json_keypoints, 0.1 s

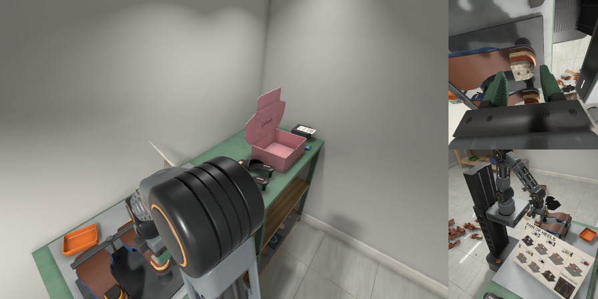R 374 -50 168, -1 0 -100, -100 1 1, 53. Base. Camera -2 98 741, 54 -65 -53, -77 -64 0
{"arm": {"points": [374.7, -50.3, 288.0, 410.2, -50.3, 167.6, 337.0, -49.8, 168.3]}, "base": [0.0, 0.0, 0.000]}

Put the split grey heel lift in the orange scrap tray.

{"arm": {"points": [374.6, -50.3, 271.9, 410.2, -50.3, 151.6, 337.0, -49.8, 152.2]}}
